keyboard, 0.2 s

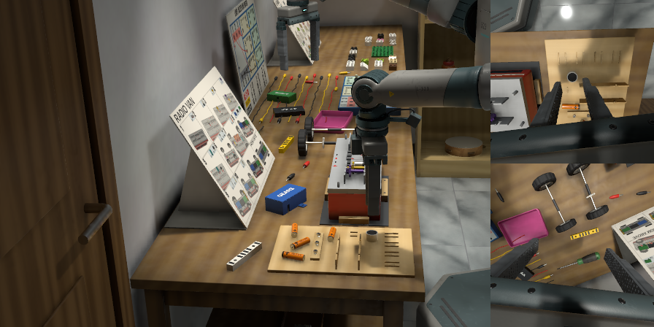R 132 502 2115, 0 100 0, -70 0 -71, 128. L 237 666 1438, 0 100 1, -6 1 -100, 41. Base. Camera 760, -2 36 93, 100 6 0

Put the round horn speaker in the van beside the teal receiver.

L> a1 f5 s1
